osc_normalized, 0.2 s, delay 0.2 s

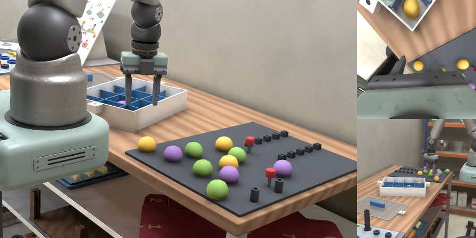R 372 127 113, 1 0 -100, 90 -44 0, 58. Base. Camera -456 -892 499, 65 69 -31, 74 -66 8

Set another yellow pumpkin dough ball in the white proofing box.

[-0.073, -0.152, -0.110, 0.000, 0.000, 0.000, -0.06, 0.000, 0.000, 0.000]
